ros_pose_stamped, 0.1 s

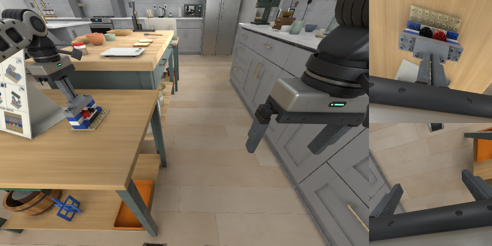R 290 -180 161, 0 0 -100, 0 100 0, 110. L 547 430 119, 1 0 -100, -100 -3 -1, 4. Base. Camera 123 2 355, 76 2 -65, 3 -100 0
right_pose: {position: {x: 0.2900, y: -0.1798, z: 0.1610}, orientation: {x: 0.000, y: 1.000, z: 0.000, w: 0.001}}
right_gripper: {position: 0.1100}
left_pose: {position: {x: 0.5472, y: 0.4301, z: 0.1186}, orientation: {x: -0.716, y: 0.698, z: -0.002, w: 0.003}}
left_gripper: {position: 0.0043}
base: {forward: 0.0000, left: 0.0000, turn_left: 0.000}

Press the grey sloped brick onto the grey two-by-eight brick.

right_pose: {position: {x: 0.2910, y: -0.1792, z: 0.1614}, orientation: {x: 0.000, y: 1.000, z: 0.000, w: 0.000}}
left_pose: {position: {x: 0.5472, y: 0.4302, z: 0.1181}, orientation: {x: -0.717, y: 0.697, z: 0.001, w: -0.001}}
left_gripper: {position: 0.0072}
